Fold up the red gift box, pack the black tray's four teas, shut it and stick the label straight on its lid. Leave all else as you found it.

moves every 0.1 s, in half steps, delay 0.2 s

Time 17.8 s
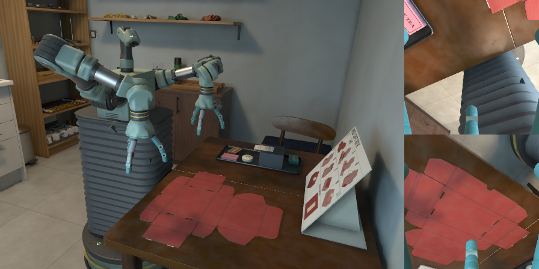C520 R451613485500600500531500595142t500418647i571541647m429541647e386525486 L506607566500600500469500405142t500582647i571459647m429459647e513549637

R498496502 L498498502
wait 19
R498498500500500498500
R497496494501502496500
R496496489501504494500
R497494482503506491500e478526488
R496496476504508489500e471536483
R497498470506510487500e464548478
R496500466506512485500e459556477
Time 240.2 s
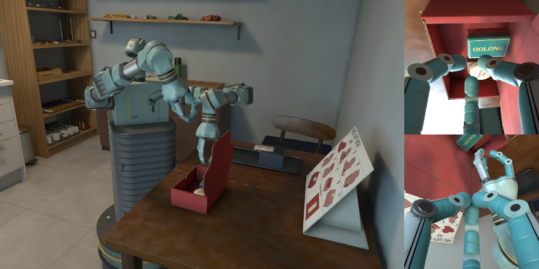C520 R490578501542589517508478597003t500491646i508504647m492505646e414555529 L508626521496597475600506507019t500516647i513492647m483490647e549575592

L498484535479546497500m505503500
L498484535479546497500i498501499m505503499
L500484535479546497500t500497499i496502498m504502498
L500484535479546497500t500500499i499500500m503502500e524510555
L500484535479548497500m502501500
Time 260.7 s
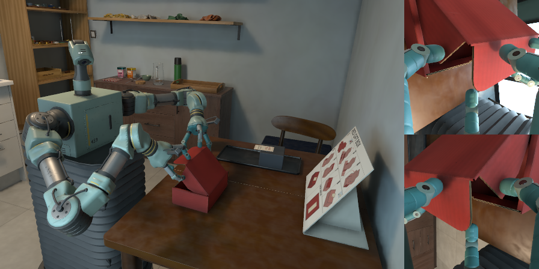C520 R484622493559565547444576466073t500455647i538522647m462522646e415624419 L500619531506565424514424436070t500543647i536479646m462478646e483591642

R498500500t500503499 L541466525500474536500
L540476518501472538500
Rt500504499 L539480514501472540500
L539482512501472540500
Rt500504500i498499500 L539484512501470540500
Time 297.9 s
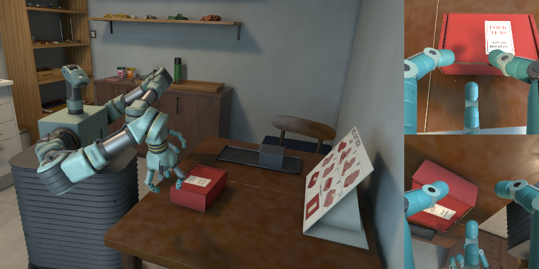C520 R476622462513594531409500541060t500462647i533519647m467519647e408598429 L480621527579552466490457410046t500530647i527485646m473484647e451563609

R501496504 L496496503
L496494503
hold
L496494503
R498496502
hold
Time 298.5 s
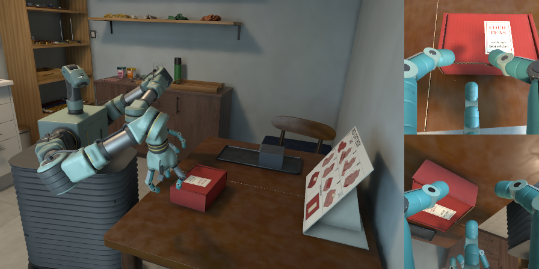C520 R477622462513594531409500541060t500462647i533519647m467519647e408598429 L479620526579552466489457410046t500530647i527485646m473484647e450563609

hold
hold
L498498502
hold
hold
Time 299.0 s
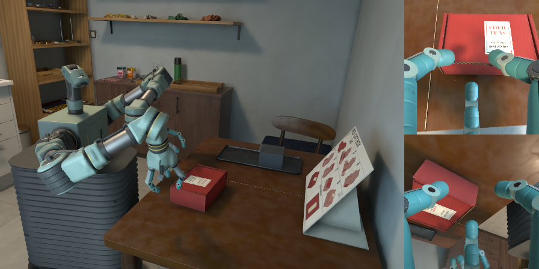C520 R477621462513594531409500541060t500462647i533519647m467519647e408597429 L479620527579552466489457410046t500530647i527485646m473484647e450562609

hold
hold
hold
hold
hold
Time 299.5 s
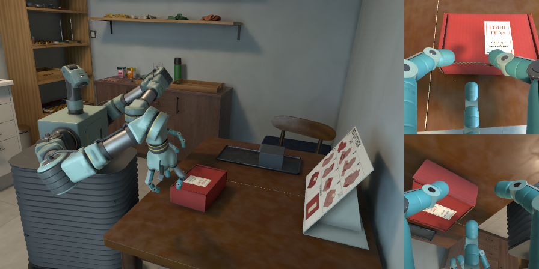C520 R477621462513594531409500541060t500462647i533519647m467519647e408597429 L479620527579552466489457410046t500530647i527485646m473484647e450562609

done
